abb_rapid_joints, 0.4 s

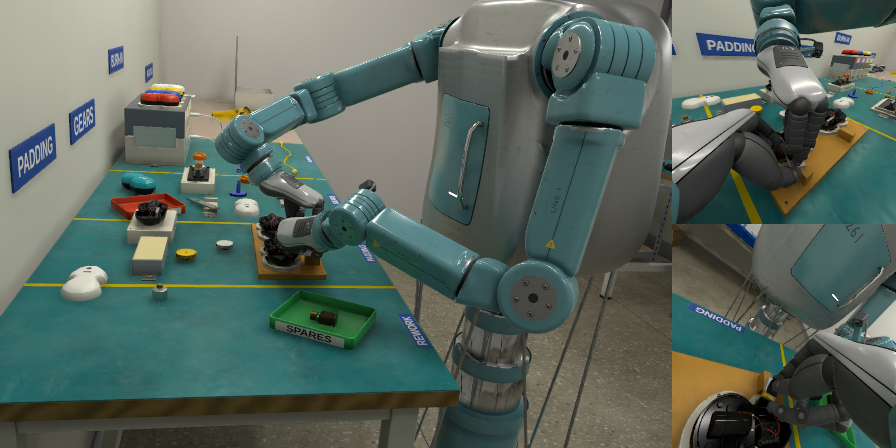R joints 69 25 -84 80 112 -88 -100, 362 -82 55, -15 6 -99, -87 47 16, 0, tips 15 44 124, 16 55 126, 6 45 63. L joints 12 12 -40 108 34 -51 33, 367 -73 41, -22 -67 -71, -94 34 -3, 16, tips 15 -26 124, 14 -70 126, 7 -45 63. Torso joints 323. Base. Camera 528 940 431, -20 -93 -31, -98 18 9
T_ROB_R: MoveAbsJ [68.7,24.5,-84.0,79.9,111.7,-88.0,-100.4], vmax, fine, tool0;
T_ROB_R: g_MoveTo 0.0;
T_ROB_R: Set_thumb [14.9,43.5,124.1];
T_ROB_R: Set_index [16.1,54.5,126.1];
T_ROB_R: Set_middle [6.4,44.6,62.6];
T_ROB_L: MoveAbsJ [11.7,12.2,-39.8,108.2,34.2,-51.0,32.8], vmax, fine, tool0;
T_ROB_L: g_MoveTo 15.9;
T_ROB_L: Set_thumb [15.1,-26.2,124.2];
T_ROB_L: Set_index [14.3,-69.6,125.5];
T_ROB_L: Set_middle [6.6,-44.8,62.6];
Set_torso [322.6];
Set_base [0.0,0.0,0.0];

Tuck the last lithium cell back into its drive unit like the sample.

T_ROB_R: MoveAbsJ [68.4,24.4,-84.1,79.6,111.5,-87.8,-100.7], vmax, fine, tool0;
T_ROB_R: Set_thumb [14.7,35.2,124.8];
T_ROB_R: Set_index [15.2,59.5,126.2];
T_ROB_R: Set_middle [6.4,44.7,62.5];
T_ROB_L: MoveAbsJ [11.7,12.2,-39.8,108.3,34.1,-51.0,32.9], vmax, fine, tool0;
T_ROB_L: g_MoveTo 1.5;
T_ROB_L: Set_thumb [16.1,-38.3,121.2];
T_ROB_L: Set_index [16.4,-55.5,122.5];
T_ROB_L: Set_middle [6.6,-44.8,62.4];
Set_base [0.1,0.0,0.0];
